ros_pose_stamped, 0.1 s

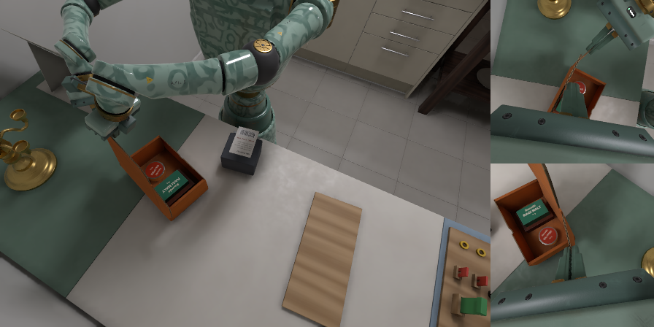R 580 -185 194, 44 38 -81, 78 -61 14, 2. L 614 -65 289, 8 -45 -89, -99 2 -10, 0. Base. Camera 787 391 803, -42 -21 -88, -47 88 1
right_pose: {position: {x: 0.5802, y: -0.1851, z: 0.1936}, orientation: {x: -0.845, y: -0.438, z: -0.299, w: 0.072}}
right_gripper: {position: 0.0019}
left_pose: {position: {x: 0.6140, y: -0.0654, z: 0.2886}, orientation: {x: 0.673, y: -0.701, z: 0.197, w: 0.130}}
left_gripper: {position: 0.0000}
base: {forward: 0.0000, left: 0.0000, turn_left: 0.000}

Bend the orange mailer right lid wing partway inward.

right_pose: {position: {x: 0.5765, y: -0.1829, z: 0.1825}, orientation: {x: -0.856, y: -0.414, z: -0.302, w: 0.070}}
right_gripper: {position: 0.0000}
left_pose: {position: {x: 0.5985, y: -0.0653, z: 0.2840}, orientation: {x: 0.669, y: -0.703, z: 0.211, w: 0.116}}
